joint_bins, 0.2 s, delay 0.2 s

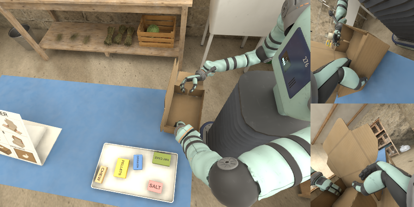R joints -6 15 -17 97 120 -37 -12, 388 -70 870, 10 99 -13, 99 -8 15, 20, tips 23 29 102, 18 62 105, 7 60 105. L joints 89 51 -125 104 32 -10 23, 434 150 828, 36 13 -93, 6 99 16, 4, tips 13 -39 101, 17 -55 104, 4 -55 105. Torso joints 300. Base. Camera 440 425 1616, 13 -47 -87, -99 -14 -7

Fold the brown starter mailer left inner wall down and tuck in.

127 126 131 130 137 123 129 99 128 128 128 128 128 128 128 128 128 118 133 135 122 117 149 119 16 127 138 132 127 122 130 127 123 130 128 128 128 128
